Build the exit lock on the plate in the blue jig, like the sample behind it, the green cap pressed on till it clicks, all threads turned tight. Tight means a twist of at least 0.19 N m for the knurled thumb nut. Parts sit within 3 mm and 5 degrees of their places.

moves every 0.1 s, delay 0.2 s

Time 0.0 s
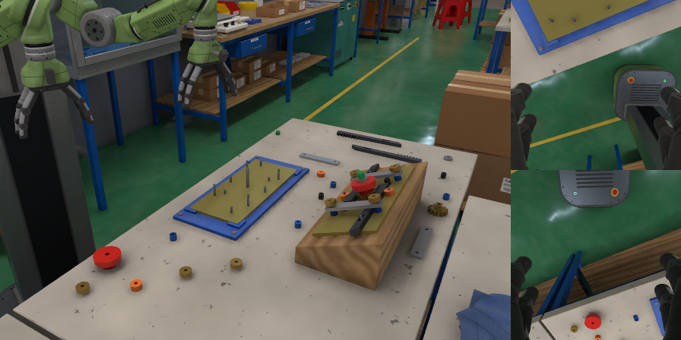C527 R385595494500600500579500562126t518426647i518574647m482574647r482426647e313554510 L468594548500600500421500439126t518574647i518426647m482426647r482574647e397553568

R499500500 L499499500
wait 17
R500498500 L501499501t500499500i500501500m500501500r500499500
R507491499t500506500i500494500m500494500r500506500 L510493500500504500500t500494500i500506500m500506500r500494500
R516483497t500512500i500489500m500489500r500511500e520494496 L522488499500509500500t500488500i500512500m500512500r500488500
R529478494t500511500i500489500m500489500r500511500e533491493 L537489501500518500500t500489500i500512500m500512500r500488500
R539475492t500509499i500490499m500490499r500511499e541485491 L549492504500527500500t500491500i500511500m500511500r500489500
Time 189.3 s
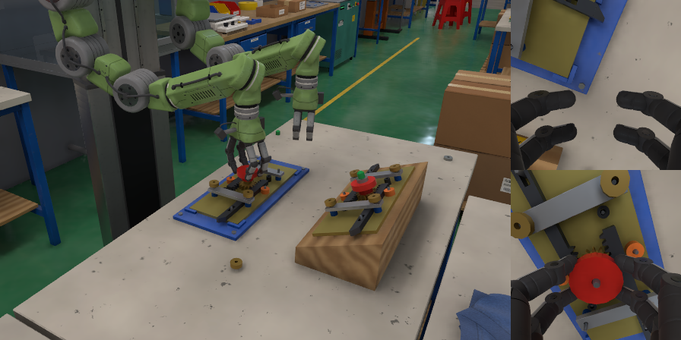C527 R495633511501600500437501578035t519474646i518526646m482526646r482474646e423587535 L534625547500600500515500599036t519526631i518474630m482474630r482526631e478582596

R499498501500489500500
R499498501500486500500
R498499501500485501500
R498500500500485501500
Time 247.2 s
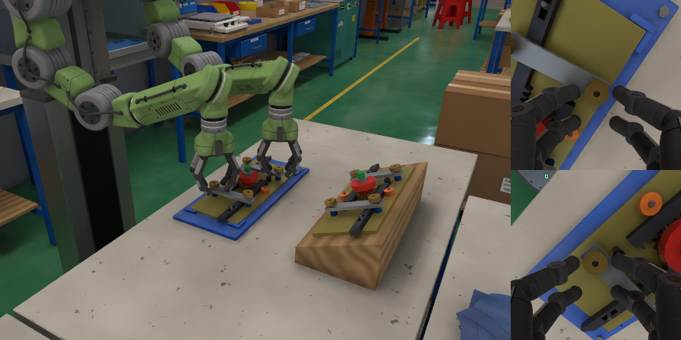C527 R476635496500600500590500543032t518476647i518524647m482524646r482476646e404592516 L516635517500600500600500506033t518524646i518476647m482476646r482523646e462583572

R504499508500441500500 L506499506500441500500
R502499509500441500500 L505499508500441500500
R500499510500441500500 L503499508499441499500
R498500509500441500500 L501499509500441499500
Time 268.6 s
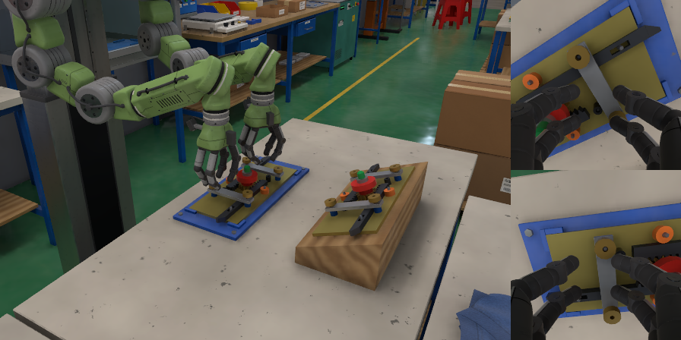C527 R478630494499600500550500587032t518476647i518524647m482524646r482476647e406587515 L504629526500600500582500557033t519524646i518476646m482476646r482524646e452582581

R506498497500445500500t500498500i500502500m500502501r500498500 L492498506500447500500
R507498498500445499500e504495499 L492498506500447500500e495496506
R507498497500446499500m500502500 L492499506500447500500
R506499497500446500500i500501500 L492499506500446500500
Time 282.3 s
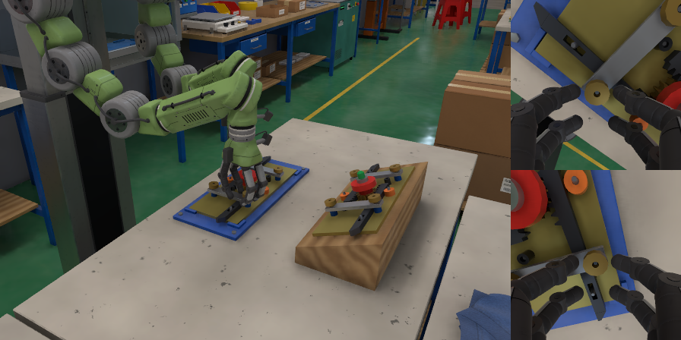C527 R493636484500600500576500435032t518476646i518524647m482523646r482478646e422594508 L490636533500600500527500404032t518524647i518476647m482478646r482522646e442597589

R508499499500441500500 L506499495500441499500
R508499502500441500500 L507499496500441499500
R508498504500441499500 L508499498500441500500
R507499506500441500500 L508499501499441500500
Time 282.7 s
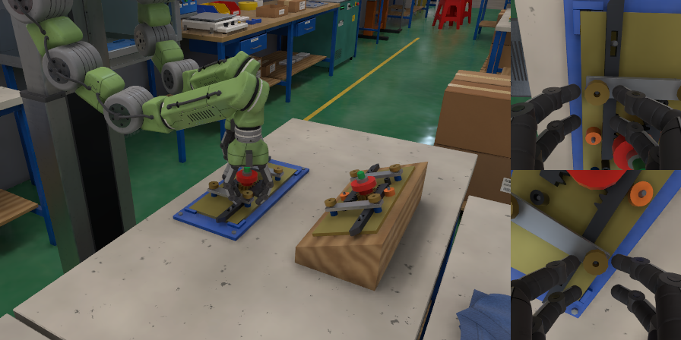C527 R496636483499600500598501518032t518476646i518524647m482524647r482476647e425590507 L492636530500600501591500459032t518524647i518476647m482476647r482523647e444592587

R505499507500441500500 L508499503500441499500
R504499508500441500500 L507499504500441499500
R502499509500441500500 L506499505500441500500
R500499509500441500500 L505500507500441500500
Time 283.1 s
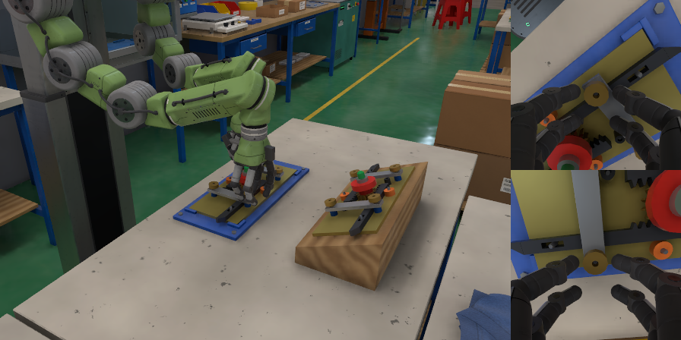C527 R500636485500600500548500588032t518476646i518524647m482524647r482476647e427587508 L496635531500600501589500546032t518524647i518476647m482476647r482523647e445588587

R498499509500441500500 L503499508500441499500
R496499509500441500500 L502499509500441499500
R494499508500441500500 L500499510500442500500
R493499507500441500500 L498499510500441500500
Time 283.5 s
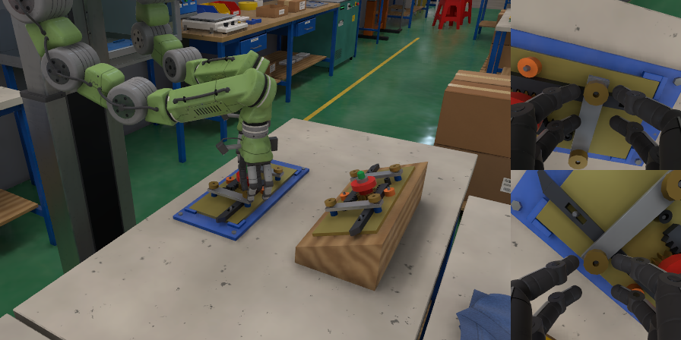C527 R500635489500600500461500592032t518476646i518524647m482524647r482476647e427585509 L498635533500600500520500598032t518524647i518476647m482476647r482523647e445583588

R492500505500441500500e497499502 L495499508500441500500e495495506
R491500504500441500500e497501501 L494500507500441500500e495499506
R490499502500441500500 L493500506500441499500
R490499499500441500500e495500501 L491499505500441499500e494499505
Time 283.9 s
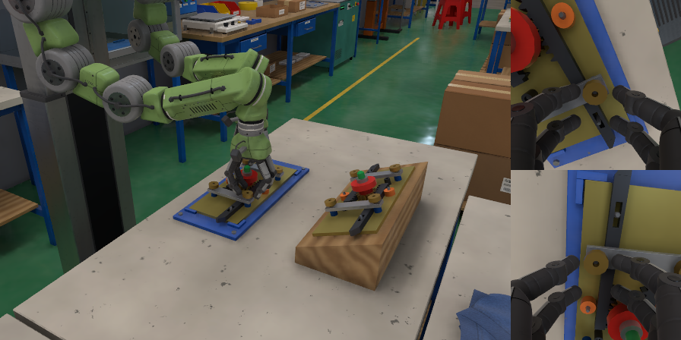C527 R497636491500600500404500528032t518476646i518524647m482524647r482476647e424585511 L497635537500600500437500577032t518524647i518476647m482476647r482523647e443580591

R490500497500441500500e497502499 L490499503500441500500e495502504
R491499496500441500500e498503499 L490500501500441500500e496504502
R492499494500441500500e499502499 L491500499500441500500e497504501
R494500493500441500500m500499500r500501500e499502498 L491500497500441500500i500501500m500501500r500499500e497501500
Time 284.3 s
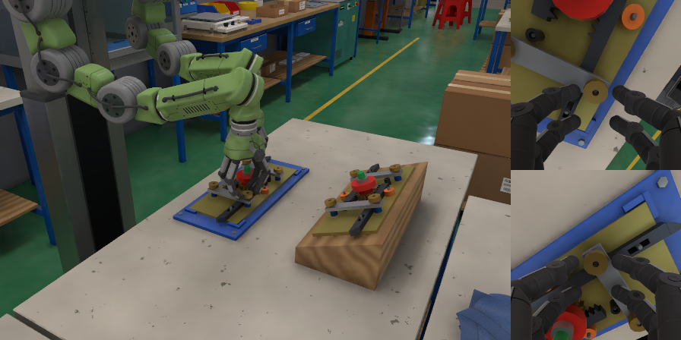C527 R493635491500600500418500443032t518476646i518524647m482524647r482476647e420586512 L494635539500600500400500499032t518524647i518476647m482476647r482523647e440580594

R496499492500441500500t500506500i500494500m500494500r500505500e499501498 L492500495500441500500t500494500i500505500m500506500r500495500e499500499
R497500491500441500500t500510500i500490500e500501498 L493500494500441500500t500490500m500505500e500498498
R499500494500456500500t500505500i500495500m500494500r500505500 L495499495500457500500t500495500i500505500m500505500r500495500
R500500497500480500500t500499500i500495500m500494500r500505500 L497499498500480500500t500499500i500505500m500505500r500495500
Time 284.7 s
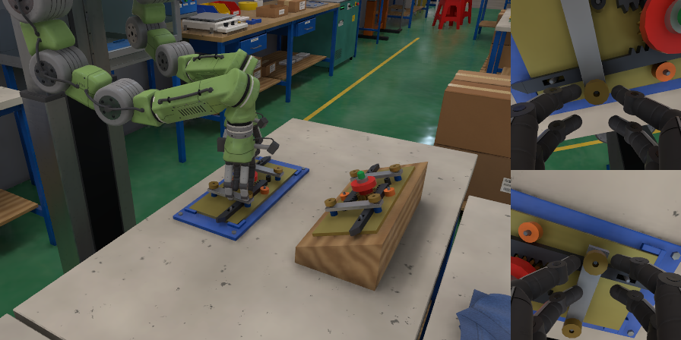C527 R491636487500600500492500400027t518479646i518522647m482522647r482478647e419587511 L491636537500600500437500422027t518521647i518478647m482479647r482521647e439580594

Rt500499500i500500499m500495500r500505500 Lt500501500i500501500m500505500r500495500
Rt500507498i500492497m500493497r500507498 Lt500492497i500509497m500508497r500492497
R499499501t500517494i500480492m500482492r500518492 Lt500483493i500521491m500519491r500481491
R499499503500515500500t500524489i500469485m500472484r500527485 L501500503500516500500t500475488i500532483m500527484r500472484
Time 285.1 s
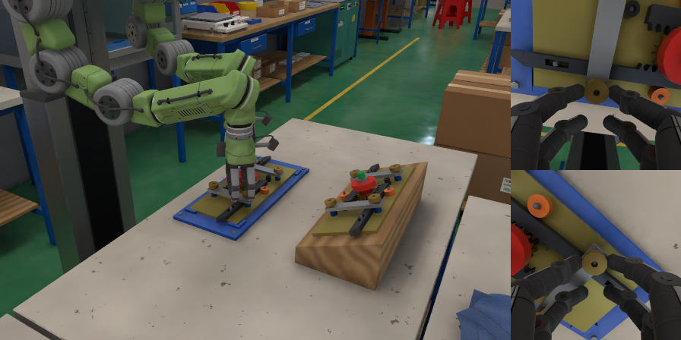C527 R491636486500600500521500402022t519480647i518518647m482515647r482484647e419586510 L490636536500600500462500407023t518519647i518481647m482484647r482515647e439579594

R499499507500539500500t500524488i500467483m500475486r500524486 L503500506500539500500m500522487r500477487
R501499509500555500500t500524489i500468484m500481489r500519489 L505499507500554500500t500476489m500518490r500482490
R503499509500559500500t500522490i500470485m500483491r500517491 L507499506500559500500t500477490i500530485m500517491
R504499508500559500500i500470486m500484492e503502501 L508499504500559500500e505512498
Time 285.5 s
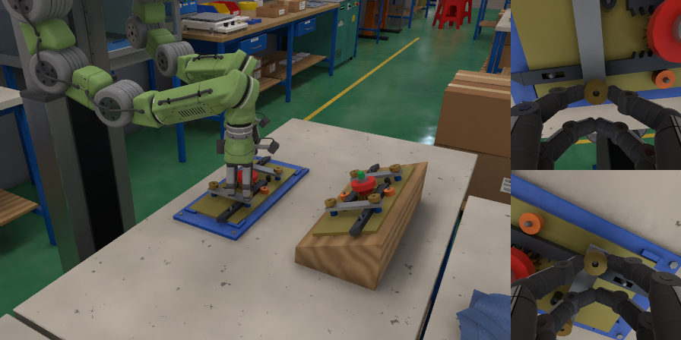C527 R491636488500600500483500401017t518483646i518517646m482504642r482494642e419588510 L491636537500600500430500428018t518517646i518483646m482495641r482505642e439580594

R505499507500559500500t500521491i500471486m500485492r500516492 L508499502499559500500r500483491
R507499505500559500500t500520491i500472487r500515492 L508499500500559500500
R508499503500559500500m500486492 L508499498500559500500t500479491i500529486m500516492r500484492
R508499501500559500500t500519492i500473488m500486493r500514493 L507499496500559500500t500480491m500515493r500485493
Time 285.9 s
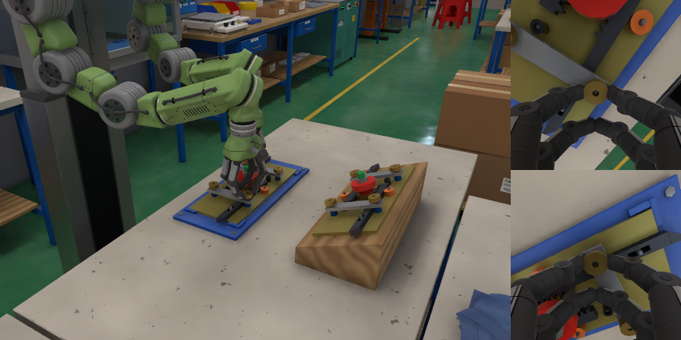C527 R494636491500600500413500451017t518483646i518517646m482505642r482494642e420589511 L494636539500600500400500509018t519516646i518483646m482495642r482505642e441585594

R508499500499560499500t500518492m500487493r500513493 L506499494500559500500i500528487m500514493r500486493
R507499498499560499500r500513494 L504499493500560500500t500481492i500527488m500513493r500487493
R506499496500559500500t501517493i500474489m500488494r500512494 L502499492500560500500t500482492i500525489m500512494r500488494
R505499494501559500500 L500499491499559500500t500483493i500525489r500489494
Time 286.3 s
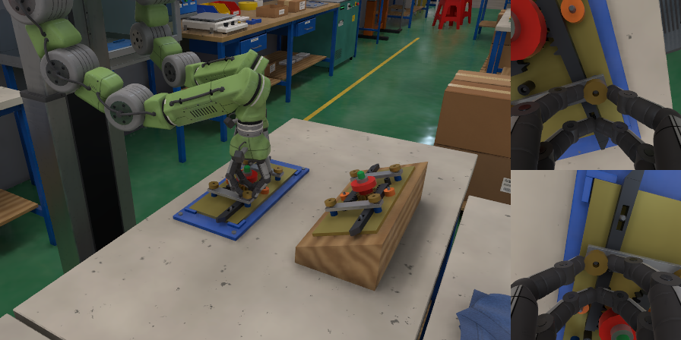C527 R497636491500600499407500538017t518484646i518517646m482505642r482494642e424590511 L498636537500600500444499583018t519516646i518482646m482494642r482505642e444588591

R504499493500559499500i500475489m500489494 L498499491500559500500i500524490m500511495
R502499492499559499500t500517493r500511494 L495499492500559500500t500484493m500510495r500490495
R500499492500559500500 L493499493500559500500i500523490
R498499492500559500500t500516493i500476490m500490495r500511495 L492500494500560500500m500509496r500491496
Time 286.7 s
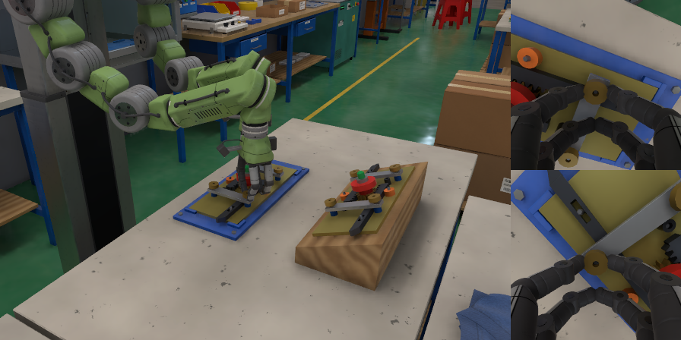C527 R500636488500600500471500596018t519484646i518517647m482505642r482494642e427590509 L499636533500600500530500595018t519516646i518482646m482494642r482505642e446590588

R496499492500559500500 L491500495500560500500t500484494i500522491
R494499493500559500500r500510495 L490499497500559500500t500485494
R493499494499559500500i500477490e500500498 L489499499500559500500e499511498
R491499496499560500500e499498499 L489499502500559500500i501521491m500508496r500492496e497507500
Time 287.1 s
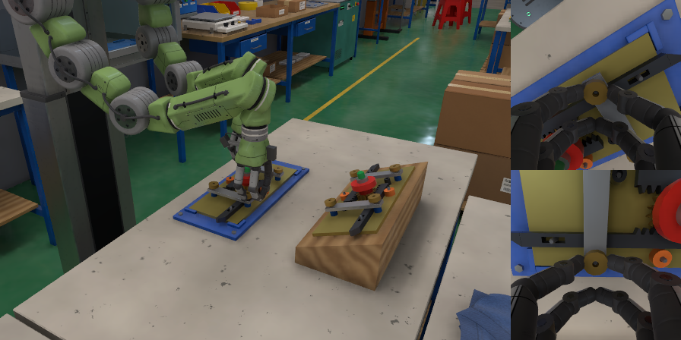C527 R499636485500600500556500583018t519483646i518517647m482505642r482494643e428591508 L496636530500600500593500536018t519517647i518482646m482494643r482505643e446593586

R490499497500560499500 L490500504500559500500i501520492e496501503
R490499499500559499500 L491500506501559500500e495497504
R490498501500559500500t500515494i500478491m500491496r500509496e498503500 L492499507501559500500t500486495i501518493m500507497r500493497e495498505
R491499503500559501500t500507497i500489496m500496498r500505498 L494499509500559500500t500493498i500509497m500503499r500497499e496499506
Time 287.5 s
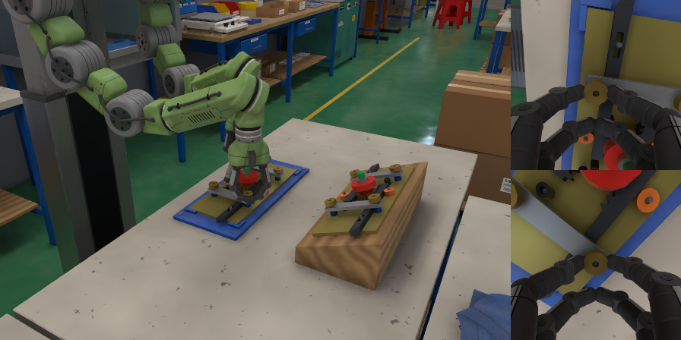C527 R496636483500600500600500508018t519483646i518517647m482505642r482494643e425592507 L492636530500600500587500450018t519517647i518483646m482494643r482506643e444596587

R492499505500559500500t500500499i500499500m500499500r500500501 L495499510500558500500t500500499i500501500m500500501r500500501
R494499505500543500500t500499500i500501500m500501500r500499500 L497499508500543500500t500501500i500499500m500499500r500501500
R497499503500520500500t500499500i500502500m500501500r500498500 L499500504500520500500t500501500i500498500m500499500r500501500
Rt500498500i500502499m500502499r500498499 Lt500501500i500497500m500498499r500502499
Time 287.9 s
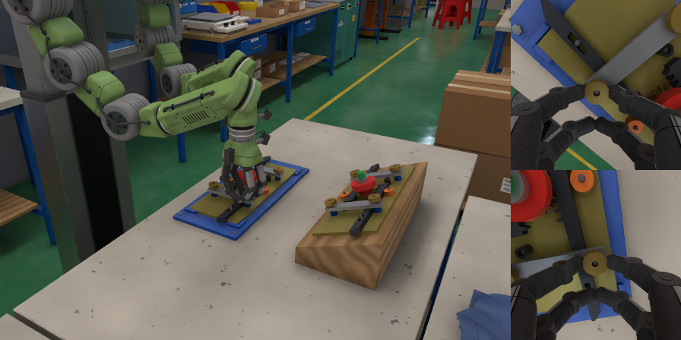C527 R493636484500600500571500430020t519482647i518518647m482506643r482493643e423595508 L489636533500600500519500402021t519519647i518482647m482493644r482507644e442596590

Rt500497500i500503500m500503500r500497500 Lt500502500i500496500m500497500r500503500
Rt500494500i500506500m500512502r500490502 Lt500506499i500494500m500489502r500512502
Rt500496500i500504500m500514503r500488503 Lt500505499i500497500m500487503r500513503
Rt500498500m500512503r500489503 Lt500502500i500498500m500488503r500512503
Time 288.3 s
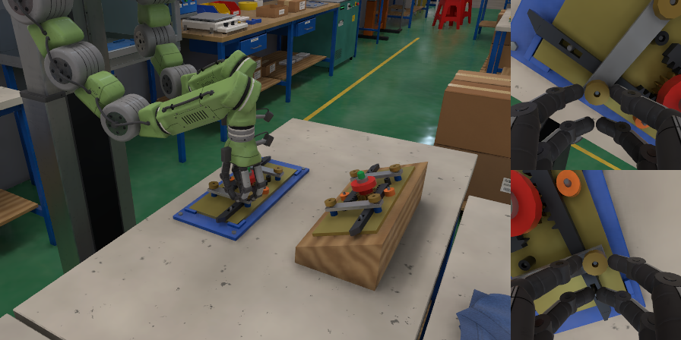C527 R492636484500600500564500423026t519479647i518521647m482508643r482490643e422596508 L490636534500600500510500400026t519521647i518479647m482491643r482509643e442597590

R499499500500499500500m500508502r500493502 L499499500500499500500
R501499499500482500500r500496501 L500499498500482500500m500496501r500504501
R504498497500458500500 L501498494500459500500
R506498496500445500500 L503498493500445500500
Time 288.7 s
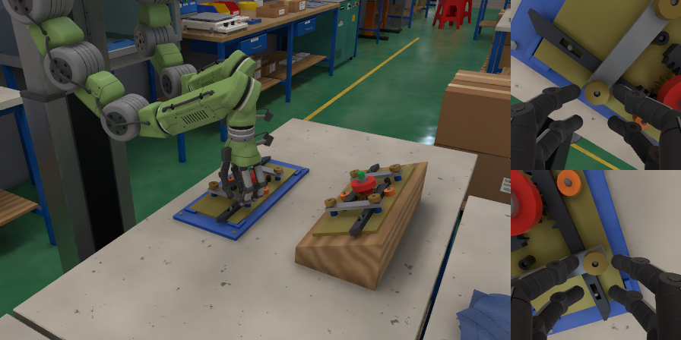C527 R492636484500600500567500426032t519476647i518524646m482522646r482478646e422596508 L490636534500600500514500401032t519524647i518476647m482478646r482522646e442597590

R508498497500442500500r500499500 L505499493500441500500r500501500
R508499499500441500500 L506499495500441500500
R508499502500440500500 L507499497500441500500
R507499504500441499500 L508499499500441499500
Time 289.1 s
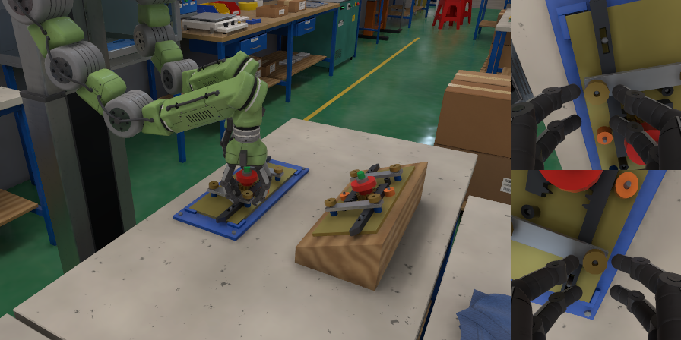C527 R496635483500600500600500498032t519476647i518524646m482523646r482477646e425593507 L491636531500600500581500442032t519524647i518476647m482477647r482523647e443592588

R507499506500441499500 L508499500500441499500
R505499507500441500500e503496501 L507499502500441500500e504493499
R503499508500441500500e503499501 L507499504500441500500e504494500
R502499509500441500500 L506499506500441500500
